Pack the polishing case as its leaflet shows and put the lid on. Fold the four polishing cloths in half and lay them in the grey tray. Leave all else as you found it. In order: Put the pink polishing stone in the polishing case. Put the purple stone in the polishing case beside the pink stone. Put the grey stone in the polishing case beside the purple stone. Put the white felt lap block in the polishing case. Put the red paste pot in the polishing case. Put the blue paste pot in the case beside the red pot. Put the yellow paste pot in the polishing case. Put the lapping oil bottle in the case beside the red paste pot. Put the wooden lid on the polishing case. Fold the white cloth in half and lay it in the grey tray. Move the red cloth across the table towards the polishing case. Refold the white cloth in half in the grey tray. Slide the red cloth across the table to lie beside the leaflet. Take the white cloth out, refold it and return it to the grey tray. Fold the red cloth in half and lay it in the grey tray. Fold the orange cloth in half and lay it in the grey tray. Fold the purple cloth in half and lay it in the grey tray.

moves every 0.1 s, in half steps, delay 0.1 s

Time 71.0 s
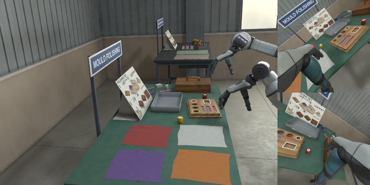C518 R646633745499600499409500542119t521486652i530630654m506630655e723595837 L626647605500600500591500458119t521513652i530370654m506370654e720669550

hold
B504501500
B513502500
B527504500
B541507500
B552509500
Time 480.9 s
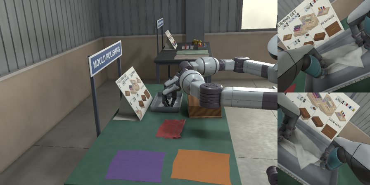C518 R549677746499600500401499515000t522546654i530565656m505562655e688627766 L542677699499600500599501485000t521455654i530436655m506438655e584620580

Rt502529490i499485493m501491495 Lt503472489i498519492m501509495
Rt502529489
Ri499483492m501491495
R499510502 Lt503473490
R499506502 L498504499
R499496502500500497500 L500496500
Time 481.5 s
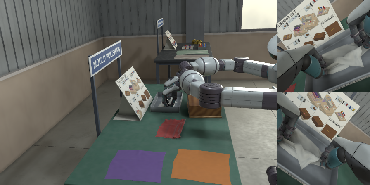C518 R549677746499600501401499515000t522550654i531567655m506561655e688627766 L542677699499600500599501485000t521454654i532437655m506440654e584620580

R499488502 L499486502
R499480502 L499476502501500498500
R500474500498502499500 L500472500
R501470498 L503470500
R501472498 L503472500
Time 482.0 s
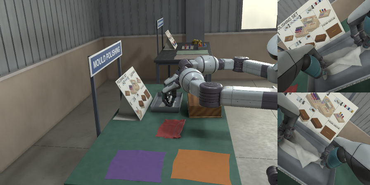C518 R549673746500600500401500515000t521553653i532567655m506556652e688626766 L542673699500600500599500485000t522454654i532437655m506440654e584619580

R503474500 L500472500
R503474500 L500474500
R503474500 L501474498e500480503
R503474500 L503474500
R503474500 L501472498
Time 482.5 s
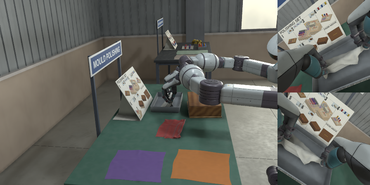C518 R549666746500600500401500515000t521553653i532567655m506556652e688625766 L543666699500600500599500485000t522453654i532437655m506440654e584615580

R503474500 L500474500
R501478498 L500478500
R501484498 L500484500
R501492498
L501498498
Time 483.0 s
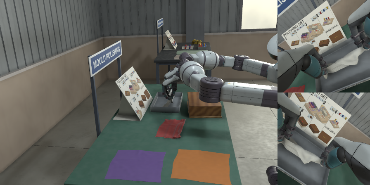C518 R550661746500600499401500515000t521553653i532567655m506556652e688623766 L543660699500600500599500485000t522453654i532437655m506440654e584612580

hold
L500500500
hold
R500498500 L500500500
R503490500 L503490500
R506478499e500486500 L504478498500502500500
R508462499500502500500e500480500 L504460498
R511448495500504500500 L505448496500504500500
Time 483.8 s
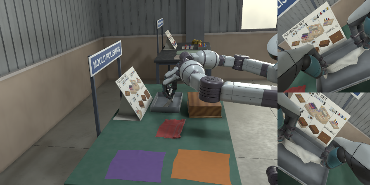C518 R551659746500600499401501515000t521553653i532567655m506556652e688622766 L543659699500600500599500485000t522453654i532437655m506440654e584611579

R515434493500504500500 L508434496500504500500
R516426494500504500500 L508426496500504500500e505456493
R518420495501504498500e498472499 L509422494500504500500
R519424494501506498500 L509422494500506500500
R515426493 L508428496
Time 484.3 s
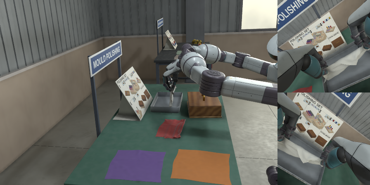C518 R554643744500600500402501519000t521553653i532567655m506556652e688617766 L545643698500600500598500481000t522453654i532437655m506440654e585602578

R513442495500504500500 L507440497498504499500
R508456499 L506456499
R507470500 L503470500
R503484500 L501484498
hold
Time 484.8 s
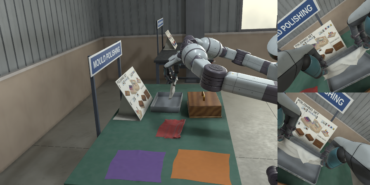C518 R557629743500600500402500521000t521553653i532567655m506556652e688613766 L547629697500600500598500478000t522453654i532437655m506440654e586596578

hold
R500500500500502500500
hold
hold
hold
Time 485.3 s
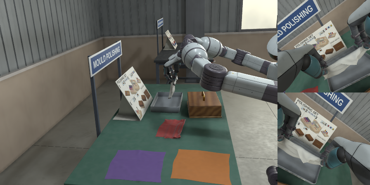C518 R557628743500600500403500522000t521553653i532567655m506556652e688613766 L547628697500600500598500478000t522453654i532437655m506440654e586595578

hold
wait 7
R500500500499500494500 L500500500500502497500
R500502500497500490500 L500502500499502492500
R498502499496500485500 L497504500497500483500
R497504500497500481500 L497506500495500479500
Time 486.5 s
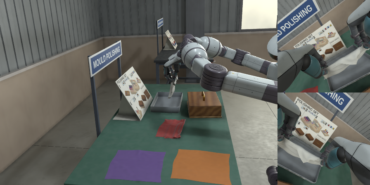C518 R558628743503600499403504522000t521553653i532567655m506556652e686612765 L547628697503600499597497478000t522453654i532437655m506440654e587596579

R496506502497500473500 L497506500494500474500e508500527
R497508500495500469500 L499508502493500471500e512488528
R497508500493500468500e444478475 L497508500493500468500e515482530
R497506500493500468500e443476473 L498508499493500468500e516478536
R497504500494500467500 L498506499493500468500e519480535
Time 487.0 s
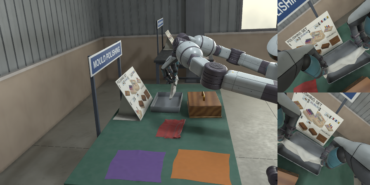C518 R558630743525597494406526521000t521553653i532568656m506557652e675610761 L548630697525597494594474479000t522453654i532437655m506440654e589595585

R498510499494500467500 L497508500493500468500e522484545
R497510500494500467500 L497510500493500468500e523492550
R497508500493500468500 L497508500492500470500e526500557
R497506500493500471500 L497508500494500474500
R500506500496500475500 L500508500494500477500
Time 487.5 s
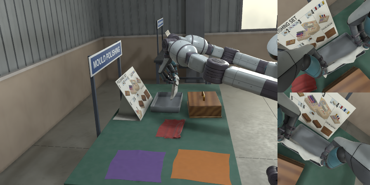C518 R559631743551585488417552519000t521554653i532568656m506557652e661605753 L548631696551585488583448481000t522453654i532437655m506440654e594592597

R500506500498500482500 L500504500495500482500
R498504499499498487500 L500504500496500488500
R500500500500498493500 L500502500497500493500
Re496488495
hold
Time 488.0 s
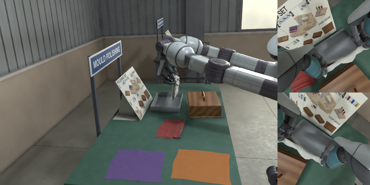C518 R559632743563576486425564517000t521554653i532568656m506557652e653604748 L549632696563577486575436483000t522453654i532437655m506440654e599595607

hold
hold
hold
hold
R499500502
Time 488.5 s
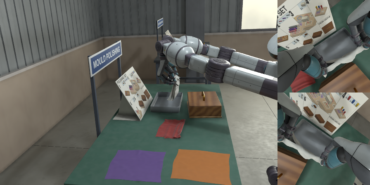C518 R559632743563576486426565517000t521554653i532568656m506557652e653603748 L549632696563577486575436483000t522453654i532437655m506440654e599594608

hold
hold
hold
hold
hold
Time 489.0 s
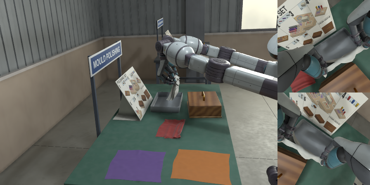C518 R559632743563576486425565517000t521554653i532568656m506557652e653603748 L549632696563577486575436483000t522453654i532437655m506440654e599594608

hold
hold
hold
R490496503 L489496502
R482492505 L479492505
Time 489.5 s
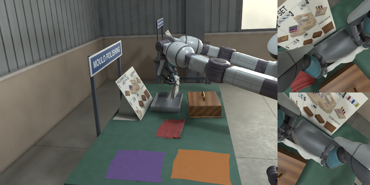C518 R559632743563576486425565517000t521554653i532568656m506557652e653603748 L549632696563577486575436483000t522453654i532437655m506440654e599594608

R475490504 L473490508
R485494504
R503502500500500500500 L504502501
R518508498 L517506493
R523510492 L524508490
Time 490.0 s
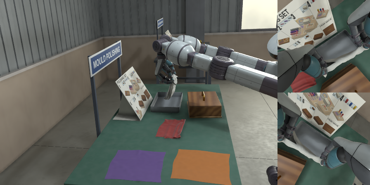C518 R556631744563576486426565517000t521554653i532568656m506557652e650602745 L545631698563576486575435483000t522453654i532437655m506440654e606594618

R525510493 L525510493
R527510497 L528512495
R526512498 L525512496
R517508497 L518506495
R497498500 L497498498
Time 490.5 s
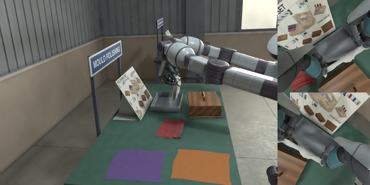C518 R562633742563577486425564517000t521554653i532568656m506557652e656605750 L552633696562577485575436483000t522453654i532437655m506440654e596595603

R478488504 L478490504
R467486506e468480473 L467486509
R465488508 L466486510
R467484509 L470488508
R473482508 L479486505
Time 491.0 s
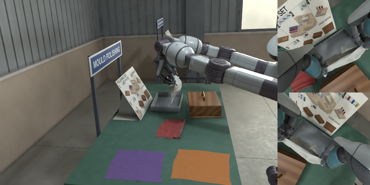C518 R557632743563576486426565517000t522554653i532568656m506557652e651603746 L547632697563576486574435483000t522453654i532437655m506440654e602596612

R485492504
hold
hold
hold
hold
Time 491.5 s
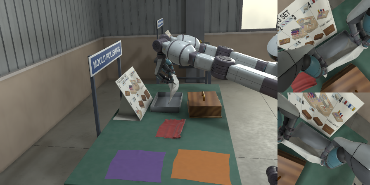C518 R554630744563576486426565517000t522554653i532568656m506557652e647601743 L544630697563577486575436483000t522453654i532437655m506440654e611595624

hold
hold
hold
hold
hold
